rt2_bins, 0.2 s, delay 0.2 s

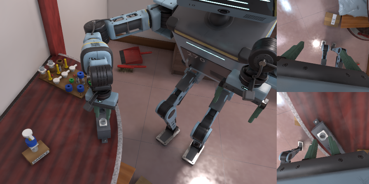R 582 -187 112, 0 0 -100, 46 -89 0, 33. L 380 206 297, 0 0 -100, 0 -100 0, 110. Base. Camera 961 229 805, -59 -40 -70, -63 77 9

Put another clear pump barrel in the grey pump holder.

0 122 92 136 129 128 103 171 128 128 128 128 128 128 0 128 128 128
